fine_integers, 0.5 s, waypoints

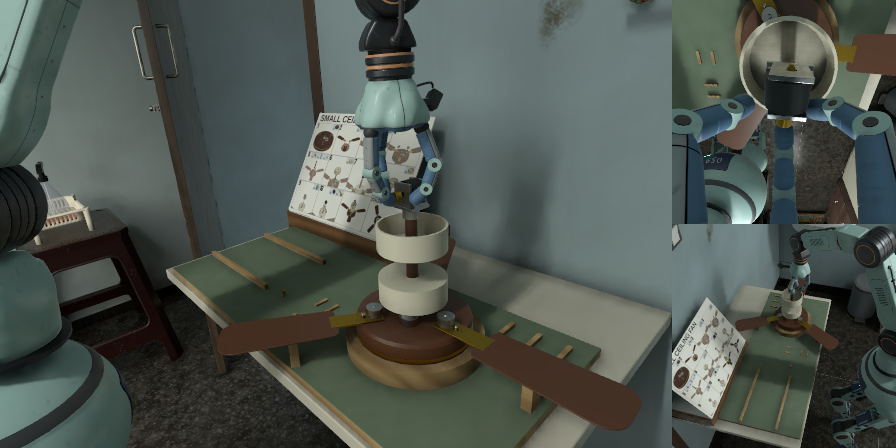R 349 -326 1032, 0 1 -100, -64 -77 -1, 34, tips 0 -37 147, 25 15 147, -7 4 147. Base. Camera -122 -612 1198, 72 60 -35, 61 -79 -8
34898,-32607,103161,-29457,10699,70,3369,0,-3749,14684,2530,1465,14656,-676,391,14666,0,0,0

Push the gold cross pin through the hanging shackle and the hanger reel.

35612,-32797,103180,-29460,10688,83,3813,0,-3760,14681,3190,1829,14664,-665,372,14664,-9,-1,0
